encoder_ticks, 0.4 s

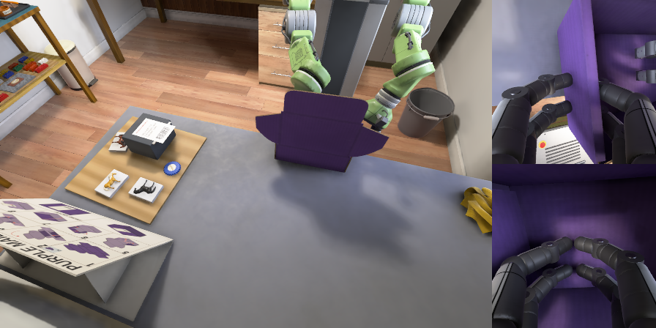R joints -15 12 47 42 43 -124 -31, 568 -62 16, 1 0 -100, 0 100 0, 1, tips 18 -9 144, 18 8 144, -18 10 144, -18 -10 144. L joints -3 -32 80 52 47 -93 118, 537 91 42, 36 -34 -87, -10 -94 33, 5, tips 19 12 144, 18 -9 143, -18 -9 143, -18 13 143. Torso joints 663. Base. Camera 1114 -32 645, -55 -22 -81, -31 95 -4
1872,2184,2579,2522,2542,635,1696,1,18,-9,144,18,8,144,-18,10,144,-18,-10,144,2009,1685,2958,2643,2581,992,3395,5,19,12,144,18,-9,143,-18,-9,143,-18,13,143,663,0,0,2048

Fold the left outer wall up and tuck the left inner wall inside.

1873,2183,2567,2522,2534,648,1689,12,18,-14,145,18,14,146,-18,14,146,-18,-14,146,1901,1694,2976,2633,2384,972,3550,1,19,-5,134,18,14,130,-18,13,130,-18,-7,133,663,0,0,2048
